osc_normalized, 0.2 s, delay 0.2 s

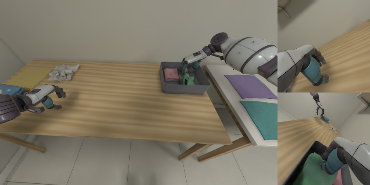R 817 -335 921, 1 11 -99, 4 99 11, 7, tips 20 40 153, 27 68 155, 6 68 155. L 561 437 927, 26 0 -97, -96 -9 -26, 44, tips 21 -26 153, 30 -90 155, 6 -91 154. Base. Head 0 49. Camera 212 0 1395, 66 0 -75, 0 -100 0

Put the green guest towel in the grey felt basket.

[-0.001, 0.070, -0.067, 0.017, -0.001, 0.000, 1.00, 0.000, 0.000, 0.000, 0.000, 0.000, 0.000, 0.000, 0.000, 0.000, 0.000, 0.000, 0.000, 0.000, 0.000, 0.000, 0.25, 0.000, 0.000, 0.000, 0.000, 0.000, 0.000, 0.000, 0.000, 0.000, 0.000, 0.000, 0.000, 0.000, 0.000]
